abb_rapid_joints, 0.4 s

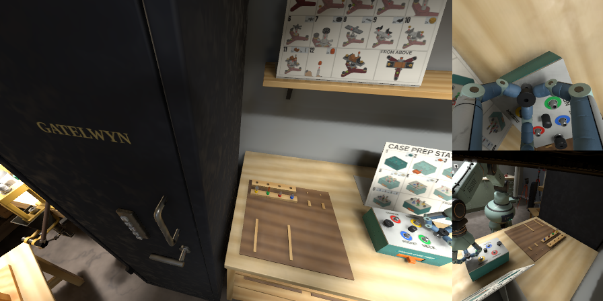R joints 45 52 61 4 63 -165, 457 -458 957, 0 0 -100, -49 87 0, 21, tips 0 -20 132, 16 8 132, -16 8 131. Torso joints 305. Base. Camera 53 227 1567, 74 15 -65, 20 -98 0
MoveAbsJ [44.6,52.0,60.8,4.2,63.1,-165.5], vmax, fine, tool0;
g_MoveTo 20.8;
Set_thumb [0.0,-19.7,131.9];
Set_index [15.7,7.7,131.8];
Set_middle [-16.0,8.2,131.4];
Set_torso [305.2];
Set_base [0.0,0.0,0.0];

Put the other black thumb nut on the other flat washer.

MoveAbsJ [44.5,52.5,61.0,4.2,62.4,-165.5], vmax, fine, tool0;
g_MoveTo 5.9;
Set_thumb [0.0,-14.2,128.7];
Set_index [8.4,3.5,127.6];
Set_middle [-8.8,3.5,126.5];
